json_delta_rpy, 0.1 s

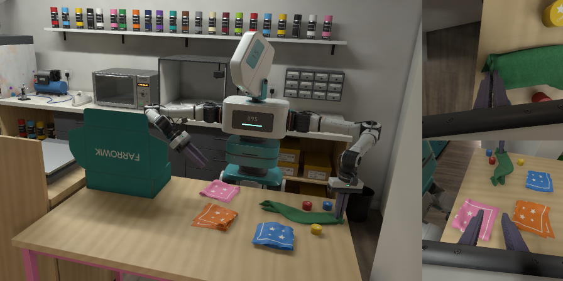R 398 -171 164, -1 76 -65, 100 1 -1, 41. L 405 430 16, 2 -3 -100, 32 -95 4, 4. Base. Camera 1768 224 747, -92 -24 -32, -27 96 4

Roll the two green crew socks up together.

{"left": {"position": {"x": 0.3, "y": -1.1, "z": 2.5}, "rotation": {"roll": 1.7, "pitch": 0.7, "yaw": -0.2}, "grip": 0.00}}
